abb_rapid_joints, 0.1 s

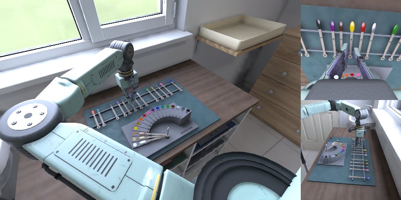R joints -38 98 90 96 82 89 122, 747 -98 69, -1 0 -100, -1 -100 0, 14. Torso joints 610. Base. Camera 273 91 546, 60 -38 -70, -57 -82 -3
MoveAbsJ [-37.5,97.9,90.4,95.9,81.8,89.3,122.4], vmax, fine, tool0;
g_MoveTo 14.4;
Set_torso [610.0];
Set_base [0.0,0.0,0.0];

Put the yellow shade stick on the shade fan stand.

MoveAbsJ [-36.9,96.6,91.6,94.9,83.5,88.0,126.4], vmax, fine, tool0;
Set_base [-0.1,0.0,0.0];
